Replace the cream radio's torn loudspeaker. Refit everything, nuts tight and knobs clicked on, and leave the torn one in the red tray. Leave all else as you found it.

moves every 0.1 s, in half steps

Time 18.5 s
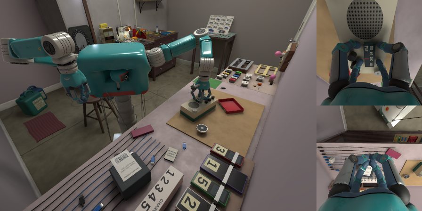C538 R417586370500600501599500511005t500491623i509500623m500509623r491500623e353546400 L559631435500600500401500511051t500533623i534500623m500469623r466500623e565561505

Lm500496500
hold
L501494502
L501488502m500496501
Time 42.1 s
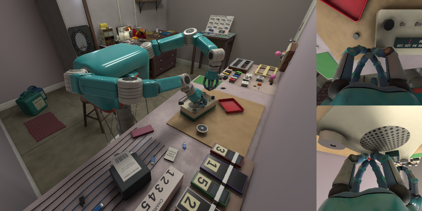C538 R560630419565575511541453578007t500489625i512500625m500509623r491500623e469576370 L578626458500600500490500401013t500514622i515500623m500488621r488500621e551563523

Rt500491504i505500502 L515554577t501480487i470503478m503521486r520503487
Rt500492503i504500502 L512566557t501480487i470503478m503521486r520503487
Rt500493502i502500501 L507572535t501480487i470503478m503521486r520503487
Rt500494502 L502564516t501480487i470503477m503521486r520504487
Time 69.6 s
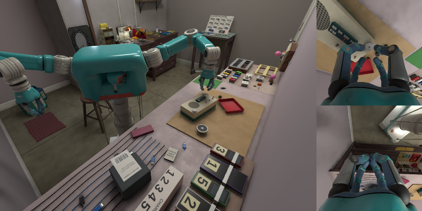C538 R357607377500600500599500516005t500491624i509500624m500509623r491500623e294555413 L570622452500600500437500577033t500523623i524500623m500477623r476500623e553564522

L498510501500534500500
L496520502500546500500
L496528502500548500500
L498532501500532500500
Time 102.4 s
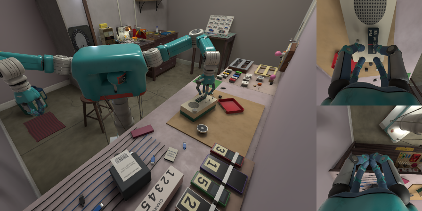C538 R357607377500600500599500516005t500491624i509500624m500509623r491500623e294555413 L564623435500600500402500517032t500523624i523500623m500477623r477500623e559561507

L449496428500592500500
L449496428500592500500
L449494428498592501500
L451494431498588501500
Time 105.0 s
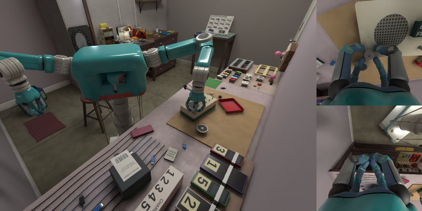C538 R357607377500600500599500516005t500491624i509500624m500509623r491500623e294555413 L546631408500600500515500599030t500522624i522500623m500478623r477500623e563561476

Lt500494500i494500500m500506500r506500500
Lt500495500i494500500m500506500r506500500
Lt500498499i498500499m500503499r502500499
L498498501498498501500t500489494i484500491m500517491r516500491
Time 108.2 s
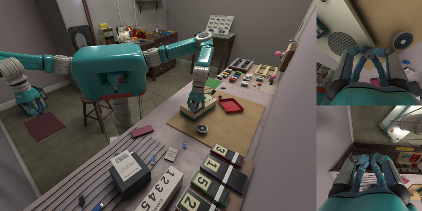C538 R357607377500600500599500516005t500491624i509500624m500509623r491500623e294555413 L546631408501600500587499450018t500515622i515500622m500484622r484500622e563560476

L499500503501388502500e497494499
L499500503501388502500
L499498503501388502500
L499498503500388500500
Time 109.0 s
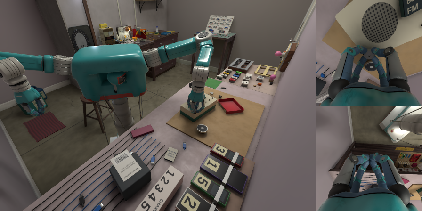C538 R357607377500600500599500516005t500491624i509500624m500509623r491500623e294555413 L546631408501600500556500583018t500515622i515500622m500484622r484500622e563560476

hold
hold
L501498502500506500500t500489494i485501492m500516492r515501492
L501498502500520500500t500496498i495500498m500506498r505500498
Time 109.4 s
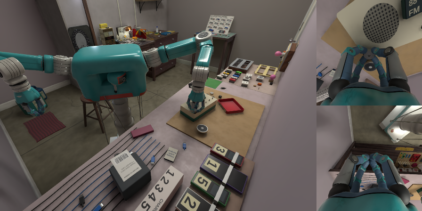C538 R357607377500600500599500516005t500491624i509500624m500509623r491500623e294555413 L546631408501600500553500585018t500515622i515500622m500484622r484500622e563560476

L501498502500558500500t500501500i501500500m500499500r499500500e498494501
L501496502500598500500t500502500i502500500m500498500r498500500
L498494501500618500500t500503500i503500500m500497500r497500500
L498494501500620500500t500503500
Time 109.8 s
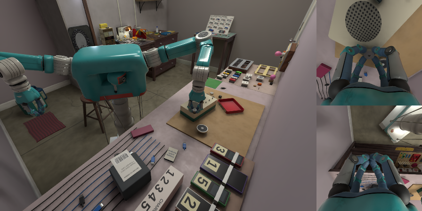C538 R357607377500600500599500516005t500491624i509500624m500509623r491500623e294555413 L546631408500600500592500538023t500518623i518500622m500481623r481500622e563559476

L500494500500622500500i502500500
L501496502499622498500
L501496502497622499500t500501500i501500500e498494501
L499496503500622500500t500501500i502500500m500499500r499500500
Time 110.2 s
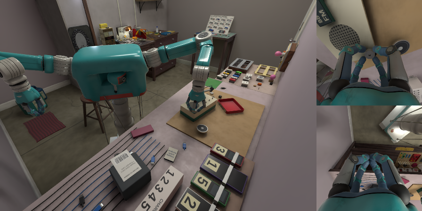C538 R357607377500600500599500516005t500491624i509500624m500509623r491500623e294555413 L546630408500600500587500451027t500520623i519500622m500479623r480500623e563560476

L498496501500622500500t500502500
L500498500500620500500
L500498500499620498500i501500501m500499500
L498498501499622498500r499500501
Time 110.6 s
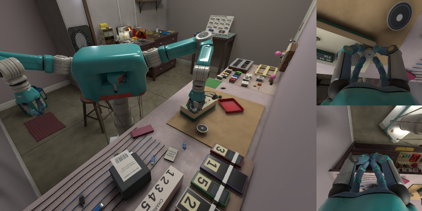C538 R357607377500600500599500516005t500491624i509500624m500509623r491500623e294555413 L546630408500600500517500401029t500522623i521500623m500479623r479500623e563560476

L499498503500622500500
L501496502500620500500
L501496502500620500500
L499498503500622500500e499494503
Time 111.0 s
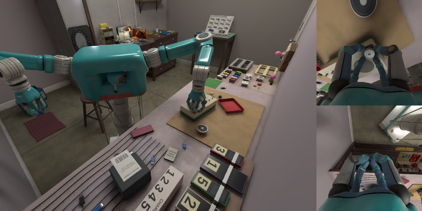C538 R357607377500600500599500516005t500491624i509500624m500509623r491500623e294555413 L546630408500600500442500419030t500522623i522500623m500478623r478500623e563561476

L500498500500622500500
L500496500500622500500
L501498502500620500500
L501496502498620501500
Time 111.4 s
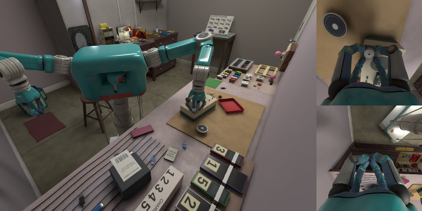C538 R357607377500600500599500516005t500491624i509500624m500509623r491500623e294555413 L546630408500600500400500506030t500522623i522500623m500478623r478500624e563561476

L498496501500622500500
L498496501499622498500
L500498500499622498500e499494503
L501498502500620500500
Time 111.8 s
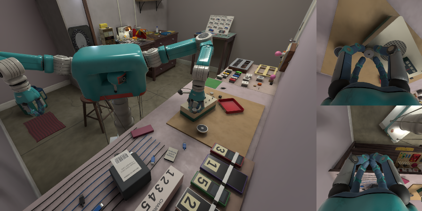C538 R357607377500600500599500516005t500491624i509500624m500509623r491500623e294555413 L546630408500600500443500582030t500522623i522500623m500478623r478500624e563561476

L498498501500620500500
L499500503500614500500
L501500502500572500500
L500498500500526500500
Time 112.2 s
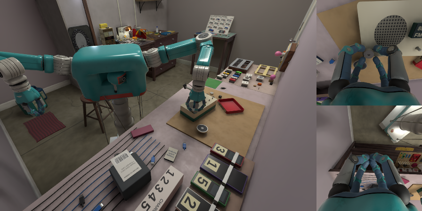C538 R357607377500600500599500516005t500491624i509500624m500509623r491500623e294555413 L546630408500600500514500599030t500522623i522500623m500478623r478500624e563561477

hold
hold
L499500503500496500500t500497501i495500500m500504500r505500500
L499502503500494500500t500496501m500505500r506500500
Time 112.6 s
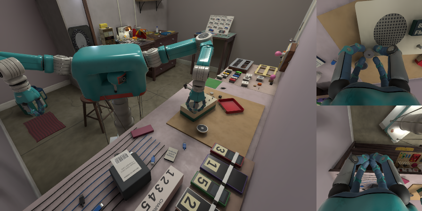C538 R357607377500600500599500516005t500491624i509500624m500509623r491500623e294555413 L546630408500600500515500599029t500521623i521500623m500479623r479500624e563561476

L501500502500494500500t500496500i494500500m500505500r506500500
L500498500500486500500t500494500i495500500m500505500r505500500
L501498502500446500500t500498499i496500498m500503499r504500498
L501498502500404500500t500494497i491500495m500509496r510500495
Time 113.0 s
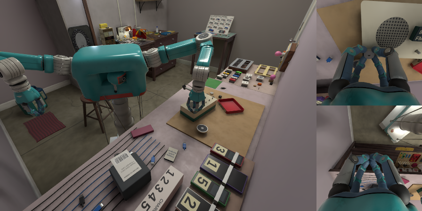C538 R357607377500600500599500516005t500491624i509500624m500509623r491500623e294555413 L546631408500600500505500600021t500517624i517500624m500482624r483500624e563561476

L501498502500382500500t500490494i484500491m500515491r516500491
L501498502500378500500t500489494i482500490m500518490r518500490e497492499
L501496502500378500500m500517491
L501496502500378500500
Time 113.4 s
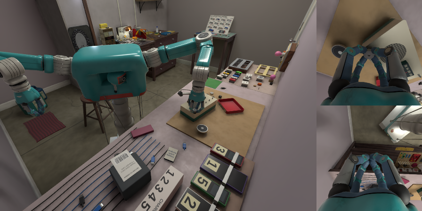C538 R357607377500600500599500516005t500491624i509500624m500509623r491500623e294555413 L546631408500600500420500560018t500515622i516500623m500484622r485500623e563560476

L499496503500378500500
L499496503500378500500
L501496502498380501500
L501496502498380501500
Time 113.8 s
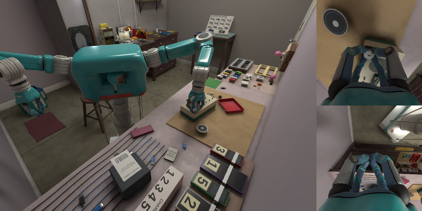C538 R357607377500600500599500516005t500491624i509500624m500509623r491500623e294555413 L546631408500600500403500476018t500515622i516500623m500484622r485500623e563561476

L499496503500378500500
L499496503501378502500e497492499
L499496503501378502500
L499496503500378500500
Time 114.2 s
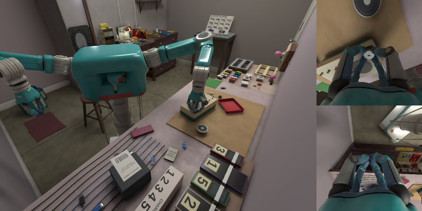C538 R357607377500600500599500516005t500491624i509500624m500509623r491500623e294555413 L546631408500600500459500409018t500515622i516500623m500484622r485500623e563560476

L501496502500378500500
L501496502500380500500
L499496503500378500500
L499496503500378500500
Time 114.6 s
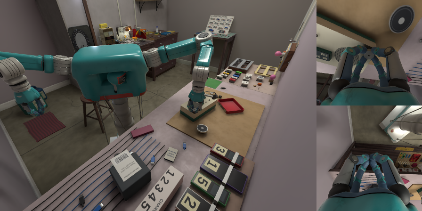C538 R357607377500600500599500516005t500491624i509500624m500509623r491500623e294555413 L546631408500600500546500411018t500515622i516500623m500484622r484500623e563560476

L499496503501380502500e498494501
L499496503501380502500
L499496503500378500500
L499496503500378500500
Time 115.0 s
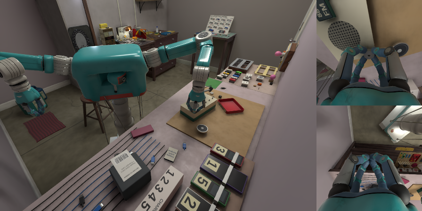C538 R357607377500600500599500516005t500491624i509500624m500509623r491500623e294555413 L546631408500600500598500480018t500515622i516500623m500484622r484500623e563560476

L499496503500378500500
L499496503500378500500e498496496
L500496500500378500500
L500496500500386500500
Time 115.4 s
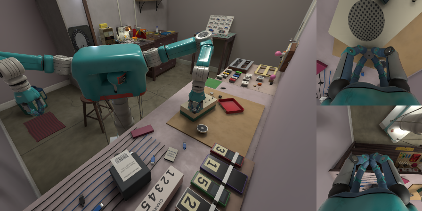C538 R357607377500600500599500516005t500491624i509500624m500509623r491500623e294555413 L546631408500600500576500565018t500515622i516500623m500484622r485500623e563559476

L500496500498428501500
hold
L500496500500496500500
hold
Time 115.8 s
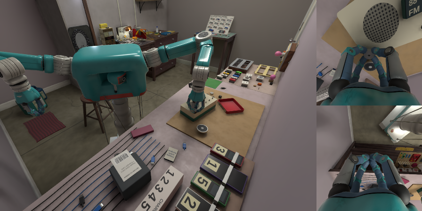C538 R357607377500600500599500516005t500491624i509500624m500509623r491500623e294555413 L546631408500600500552500586018t500515622i516500623m500484622r485500623e563560476

hold
L500496500500506500500t500492496i487500494m501512494r512500494
L500496500500520500500t500497499i495500498m500504498r504500498
L498496501500558500500t500501500i501500500m500499500r499500500
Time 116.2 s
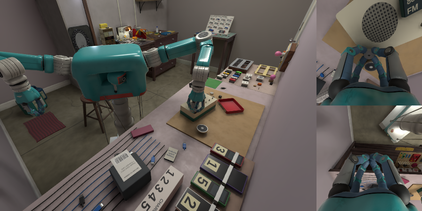C538 R357607377500600500599500516005t500491624i509500624m500509623r491500623e294555413 L546631408500600500557500582019t500516622i516500623m500483622r484500623e563560476

L498494501498598501500t500502500i502500500m500498500r498500500
L500494500498618501500t500503500i503500500m500497500r497500500e499496503
L501494502499620498500t500503500i503500500m500497500
L499494503499620498500
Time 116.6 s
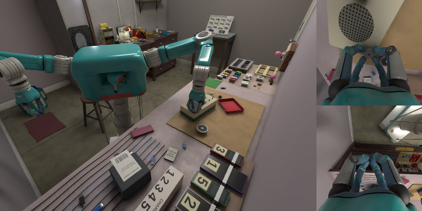C538 R357607377500600500599500516005t500491624i509500624m500509623r491500623e294555413 L546630408500600500599500517025t500519623i520500623m500480623r481500623e563559476

L499496503499622498500t500501500m500499500
L501498502500622500500t500501500i501500500m500499500r498500500
L501498502502622499500t500501500i501500500r498500500
L498496501499622498500i501500500m500499500r498500500e499496498
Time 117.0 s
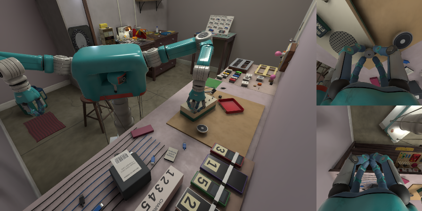C538 R357607377500600500599500516005t500491624i509500624m500509623r491500623e294555413 L546630408500600500574500433028t500521623i521500623m500479623r479500623e563560476

L498498501499620498500t500501500
L499498503500620500500
L501498502500622500500
L501496502500622500500
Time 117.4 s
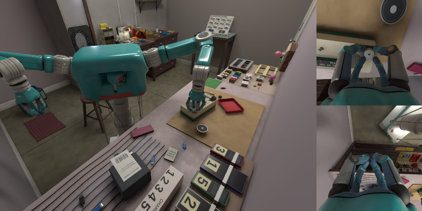C538 R357607377500600500599500516005t500491624i509500624m500509623r491500623e294555413 L546630408500600500494500400029t500522623i522500623m500479623r478500623e563560476

L500496500499622498500
L500498500500622500500e500500500
L498498501500620500500
L499496503500620500500
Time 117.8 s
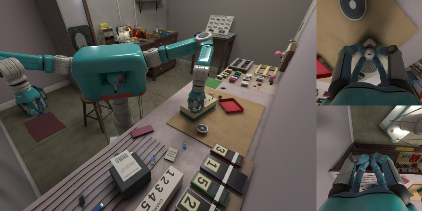C538 R357607377500600500599500516005t500491624i509500624m500509623r491500623e294555413 L546630408500600500418500443029t500522623i522500623m500479623r478500623e563561476

L501498502500622500500
L501498502498622501500e498496501
L498498501498622501500
L498496501499620498500
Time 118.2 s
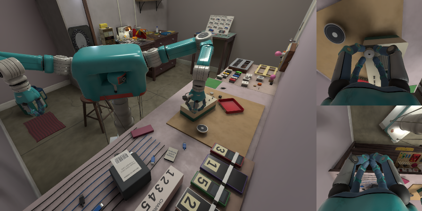C538 R357607377500600500599500516005t500491624i509500624m500509623r491500623e294555413 L546630408500600500402500518029t500522623i522500623m500479623r478500623e563560477

L501498502499620498500
L501498502500622500500
L501498502500622500500
L500498500499622498500
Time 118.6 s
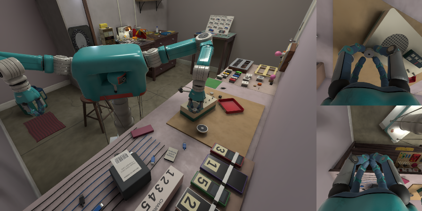C538 R357607377500600500599500516005t500491624i509500624m500509623r491500623e294555413 L546630408500600500463500593029t500522623i522500623m500479623r478500623e563561477

L500500500499612498500e499496498
L498500501500572500500
hold
L499498503500504500500
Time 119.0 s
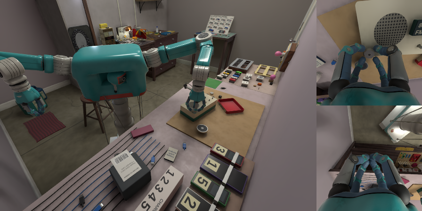C538 R357607377500600500599500516005t500491624i509500624m500509623r491500623e294555413 L546630408500600500516500599029t500522623i522500623m500479623r478500623e563561476

L501496502
hold
Lt500497500i496500500m500503500r504500500
L498500501500496500500t500496500i495500500m500504500r505500500
L498502501500494500500t500496500i495500500r505500500
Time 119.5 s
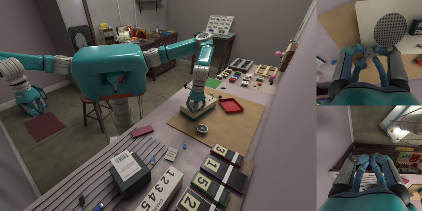C538 R357607377500600500599500516005t500491624i509500624m500509623r491500623e294555413 L546630408500600500515500599025t500519623i519500623m500480623r481500623e563561476

L501500502500494500500t500496500i495500500m500504500r505500500
L501498502500486500500t500496500i496500500m500504500r504500500
L501498502500446500500t500499500i498500499m500501500r502500499
L500498500500402500500t500496497i490500495m500507496r508500495
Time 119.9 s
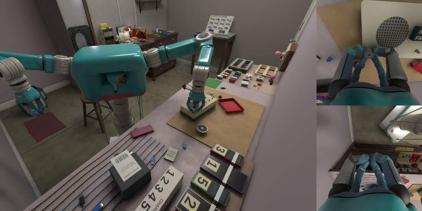C538 R357607377500600500599500516005t500491624i509500624m500509623r491500623e294555413 L546630408500600500496500600020t500517623i517500624m500483623r483500624e563561476

L500500500500382500500t500491495i484500491m500513493r515500492
L501498502500380500500t500492496i486500493m500511494r513500494
L499496503500380500500
L501496502501378502500e497492499
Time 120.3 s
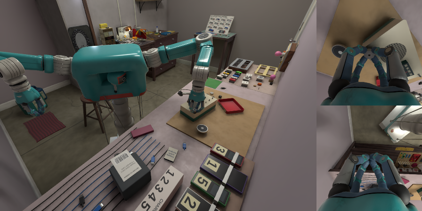C538 R357607377500600500599500516005t500491624i509500624m500509623r491500623e294555413 L546631408501600500421500561018t500516622i516500623m500484622r484500623e563561476

L501498502499378503500
L498496501500378500500m500510496
L499498503500378500500
L500498500500380500500
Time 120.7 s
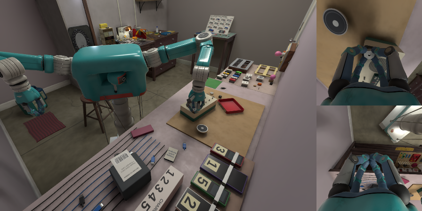C538 R357607377500600500599500516005t500491624i509500624m500509623r491500623e294555413 L546631408500600500403500475018t500516622i516500623m500484622r484500623e563561476

L501496502500380500500
L501498502500378500500
L500498500500378500500e499496498
L500498500500378500500
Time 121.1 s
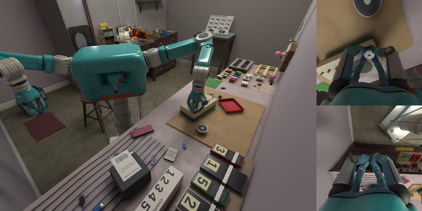C538 R357607377500600500599500516005t500491624i509500624m500509623r491500623e294555413 L546631408500600500459500409018t500516622i516500623m500484622r484500623e563561476

L501498502500378500500
L501498502500378500500m500510495
L501498502500378500500e498494501
L501498502498378501500
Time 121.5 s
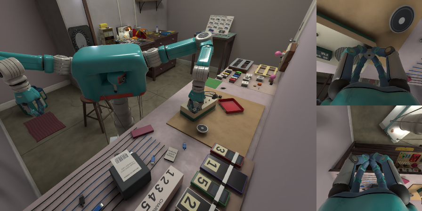C538 R357607377500600500599500516005t500491624i509500624m500509623r491500623e294555413 L546631408500600500546500411018t500516622i516500623m500484622r484500623e563560476

L500498500500380500500t500492496i486500493m500512494r514500493
L501498502501380502500t500493497i487501494m500510495r512501494
L501498502501378502500
L501498502500378500500
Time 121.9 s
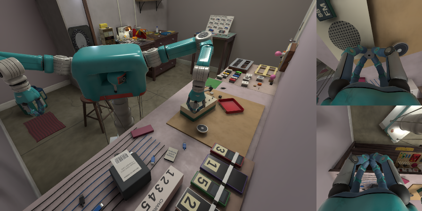C538 R357607377500600500599500516005t500491624i509500624m500509623r491500623e294555413 L546631408500600500598500481018t500516622i516500623m500484622r484500623e563560476

L501498502500378500500e497492499
L501498502500378500500t500492496i486501493m500512494r514501493
L501498502500380500500t500491495i484501491m500514493r516501492
L501498502500388500500t500492496i485501493m500512494r514501493
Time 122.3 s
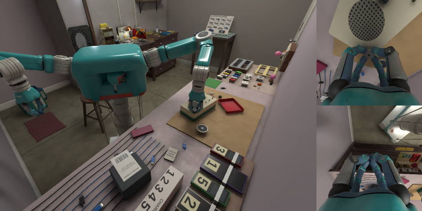C538 R357607377500600500599500516005t500491624i509500624m500509623r491500623e294555413 L546631408500600500576500565018t500516622i516500623m500484622r484500623e563559476

L501498502501428502500t500491496i484501492m500514493r515501492
L501498502501472502500t500490495i482501490m500516492r517501491
hold
hold
